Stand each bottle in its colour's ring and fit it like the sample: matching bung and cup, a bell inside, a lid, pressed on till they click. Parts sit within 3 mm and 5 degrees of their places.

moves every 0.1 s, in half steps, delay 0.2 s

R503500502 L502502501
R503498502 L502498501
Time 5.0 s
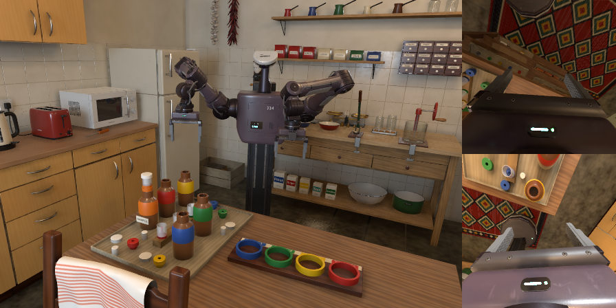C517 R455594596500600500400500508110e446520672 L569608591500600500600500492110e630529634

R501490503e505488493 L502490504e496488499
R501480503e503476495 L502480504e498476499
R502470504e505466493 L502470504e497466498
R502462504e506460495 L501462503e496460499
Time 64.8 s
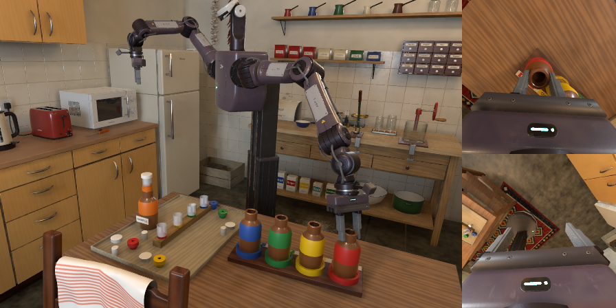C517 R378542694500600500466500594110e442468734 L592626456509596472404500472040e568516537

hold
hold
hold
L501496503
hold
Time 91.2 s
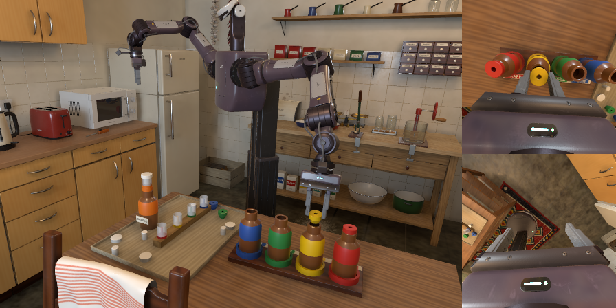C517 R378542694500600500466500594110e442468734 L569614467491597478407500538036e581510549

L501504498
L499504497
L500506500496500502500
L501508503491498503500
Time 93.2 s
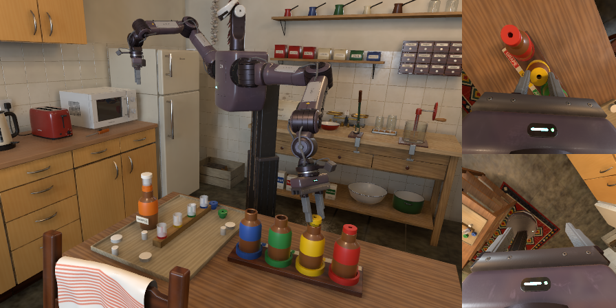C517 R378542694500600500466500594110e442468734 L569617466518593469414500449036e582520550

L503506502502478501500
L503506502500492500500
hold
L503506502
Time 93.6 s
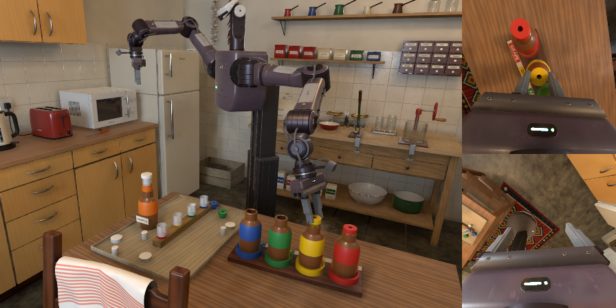C517 R378542694500600500466500594110e442468734 L569617466524593473426500432036e579521547

L503508502
L503516502
L503526502
L503532502
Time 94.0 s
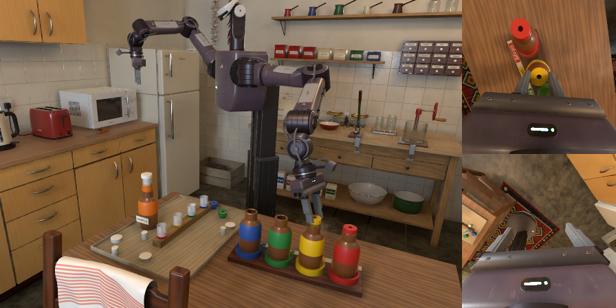C517 R378542694500600500466500594110e442468734 L569617466524593473426499432036e579521546

L503538502
L503542502
L504546501
L504544501
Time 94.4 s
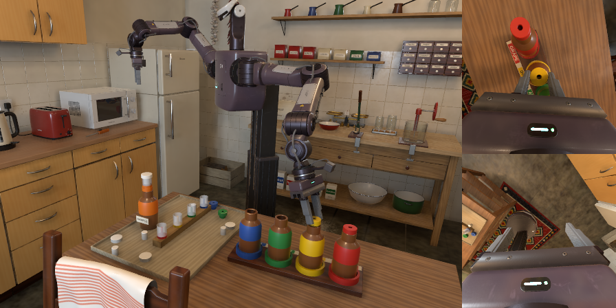C517 R377542696500600500466501594110e442468734 L569618467525592471426499432037e579522546

hold
L504536501506500502500
hold
L504534501
L504520501e503506502
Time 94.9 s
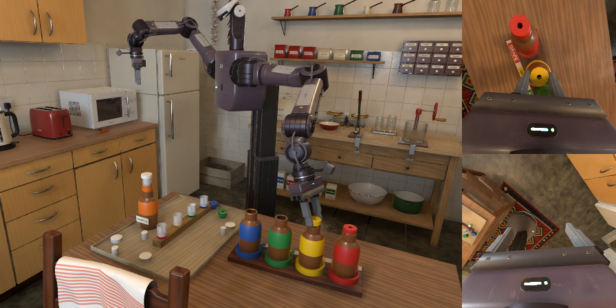C517 R377542695500600500466501594110e442468734 L569619467525592471427499432037e578522545

L504506501506500502510
L504504501
hold
hold
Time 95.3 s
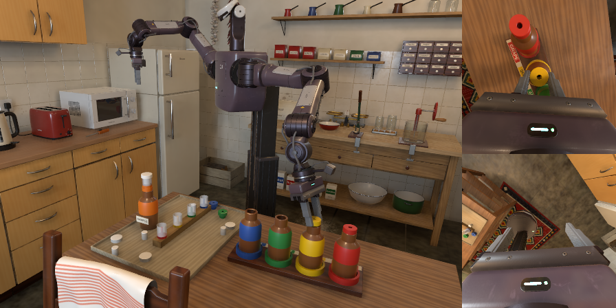C517 R378542694500600500466500594110e442468734 L569619466525593473427500432037e578523546

hold
L501498503
hold
L502492504
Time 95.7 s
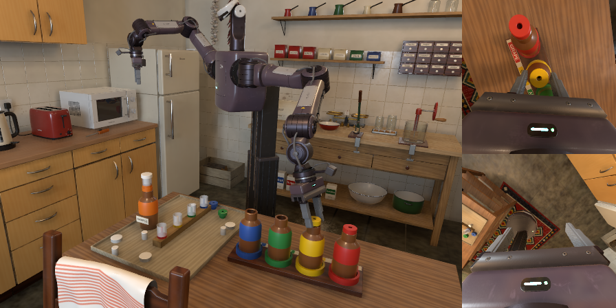C517 R378542694500600500466500594110e442468734 L569620466524593474427500432047e578523546

L502484504
L503478502
L503474499
L505482496
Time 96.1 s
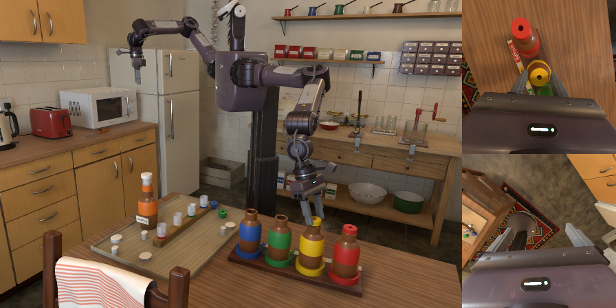C517 R378542694500600500466500594110e442468734 L569616466525593474427500432047e579521547

L508492496
L505498496
hold
hold
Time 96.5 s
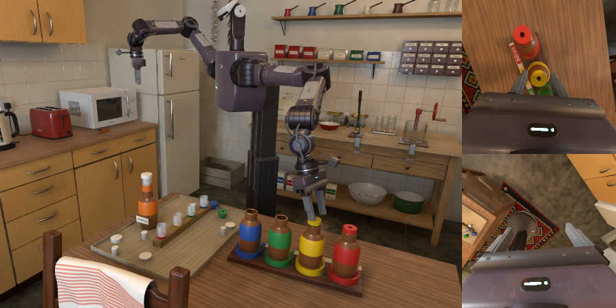C517 R378542694500600500466500594110e442468734 L570613465524593474427500432047e579521547

L502500504500500500475
hold
hold
L502502501
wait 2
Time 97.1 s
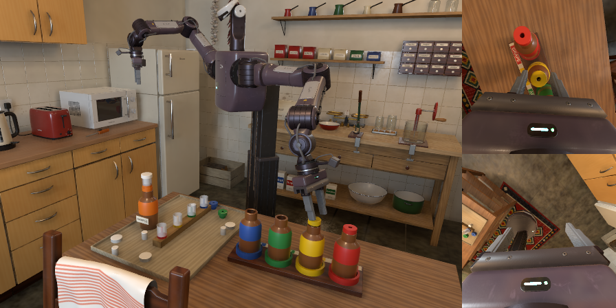C517 R378542694500600500466500594110e442468734 L570613465525593474427500432047e579521546

hold
hold
hold
hold
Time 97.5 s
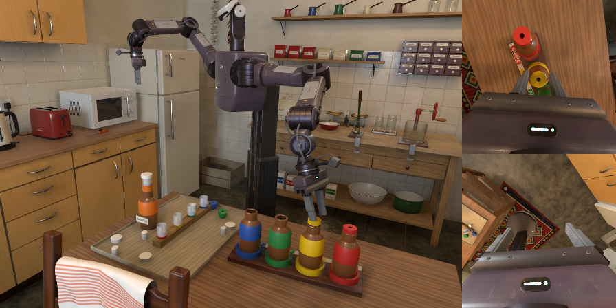C517 R378542694500600500466500594110e442468734 L570613465525593474427500432034e579521546

hold
L501506503
L501512503
L501518503
L501522503
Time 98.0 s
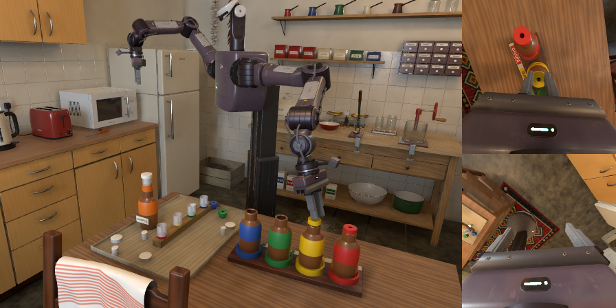C517 R378542694500600500466500594110e442468734 L570614465525593474427500432022e579521546

L501530503
L502538501e498514496
L502546501
L503550499
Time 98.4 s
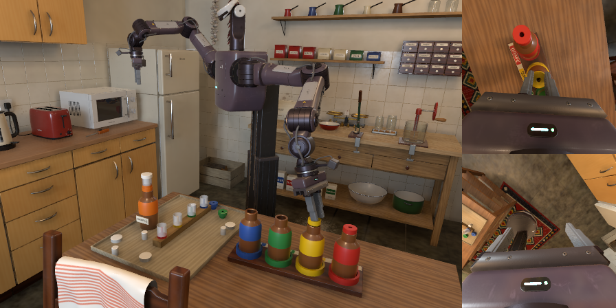C517 R378542695500600500466500594110e442468734 L570615465525593472427499432022e578521545

hold
L503546502
hold
hold
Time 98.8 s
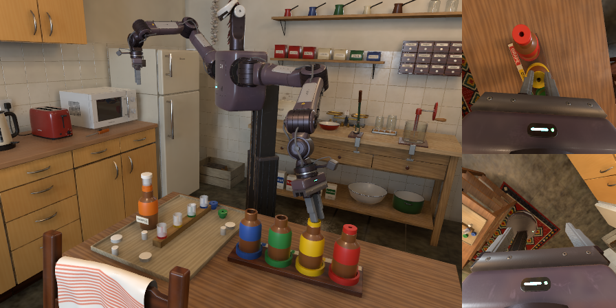C517 R377542696500600499466501594110e442468733 L570616465526592472427500432022e578522545

L502522501
L502500501
L501488503
L499478504
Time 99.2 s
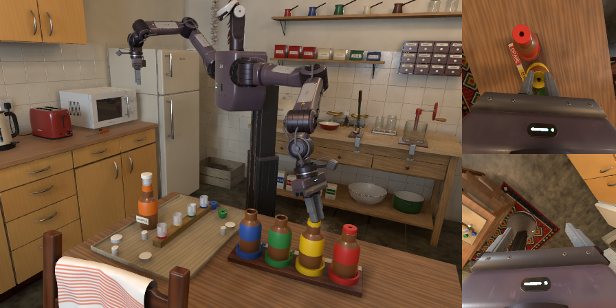C517 R378542695500600500466500594110e442468733 L570616465526593473427500432022e578522545

L494468515
L486466527499504502500
L473486539500514500500
L461512546500526500534e523502526
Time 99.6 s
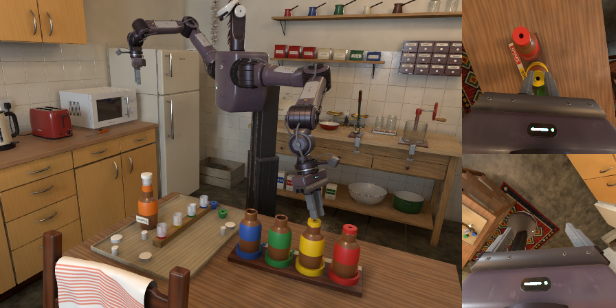C517 R378541693500600500466500594110e442468734 L569612465524593474427500432022e580520547

L457524548500542500500
L454524548500552500500
L457522548500556500500
L459522549501558503500e522492535
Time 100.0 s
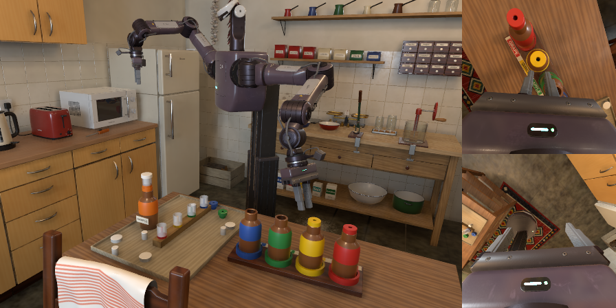C517 R378542694500600500466500594110e442468734 L560612476517593468412500453022e586518556

L459522549501560503500e519490533
L458520546499558502500e513488524
L459522545500558500500
L458522546500558500500e498466503
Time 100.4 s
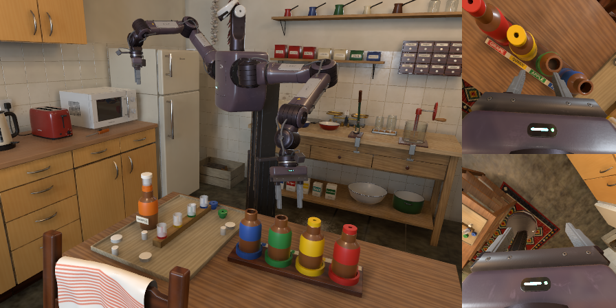C517 R378542694500600500466500594110e442468734 L550617486502593464400500496056e590516563

L460522547499558502500e494464498
L460522550501558503500e497478501
L460520550500558500500e497488498
L461522549500558500500e492490490
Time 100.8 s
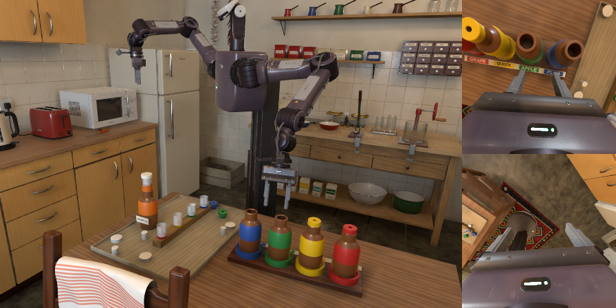C517 R378542694500600500466500594110e442468734 L542621495488593466406500535056e590511563

L461522549500558500500e490492486
L460522550499558502500e488492482
L460522550501558503500e484494477
L463522550500558500500e481494472
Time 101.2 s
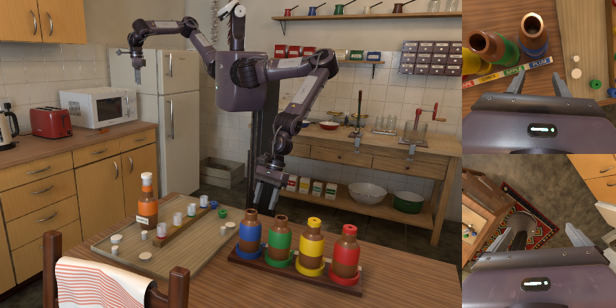C517 R378542694500600500466500594110e442468734 L531626507473593477435500576056e588508560

L463522550500558500500e481502472
L463524553500558500500
L463524553500558500500
L465522551500558500500
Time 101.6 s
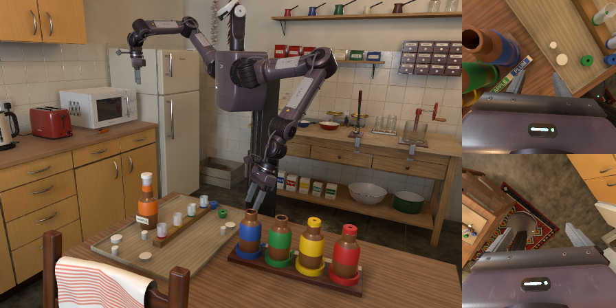C517 R378542694500600500466500594110e442468734 L522631518466593491475500597056e583508553

L465522551500558500500e469510464
L466524552500558500500
L467524550502558501500
L467524550502556501500
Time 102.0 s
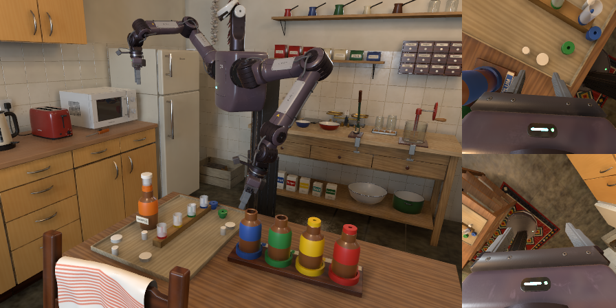C517 R378542694500600500466500594110e442468734 L515635527465594505515500599056e577509546

L462524554500552500500
L464526555500546500500
L467522548499532502500
L473518539500518500500
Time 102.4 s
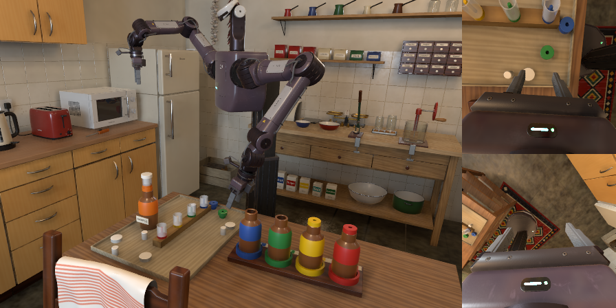C517 R378542694500600500466500594110e442468734 L505641540471593522559500581056e565514535

L481512528500508500500
L491508516
L497506508
L499504504500500500500
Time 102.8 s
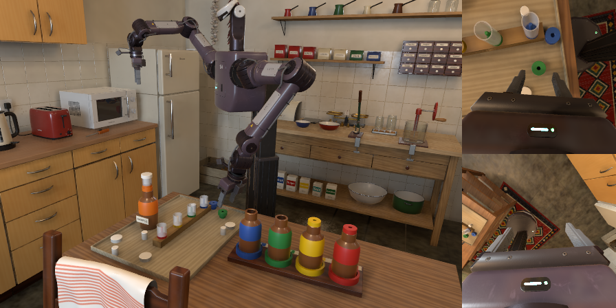C517 R378542694500600500466500594110e442468734 L500644548474593525569500573056e560517531

hold
hold
hold
hold
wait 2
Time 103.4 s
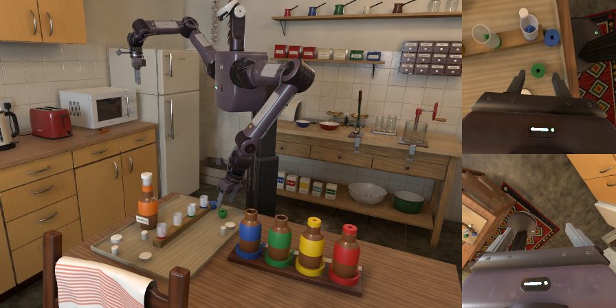C517 R378542694500600500466500594110e442468734 L500645548474593525569500573056e559518531

L502502501
hold
L502502501
hold
L499506502
L497514505
L493528507
L489540509
L492542509
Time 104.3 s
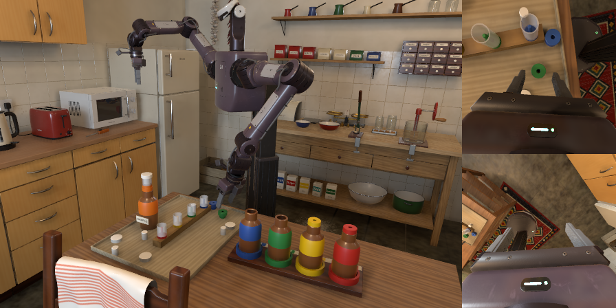C517 R378542694500600500466500594110e442468734 L499647549474593525569500573056e556520529

L497532505
L501522503500500500473
L503512502
L502506501
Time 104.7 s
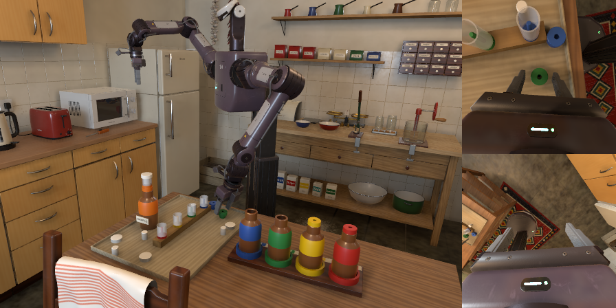C517 R378542694500600500466500594110e442468734 L497655550474593525569500573056e550524527

hold
hold
hold
hold
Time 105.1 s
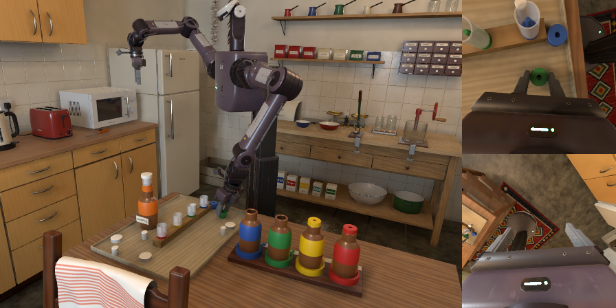C517 R378542694500600500466500594110e442468734 L497656550474593525569500573036e549524527

hold
L502492501499500502490
L503478499
L510460492
L521446488501498498500
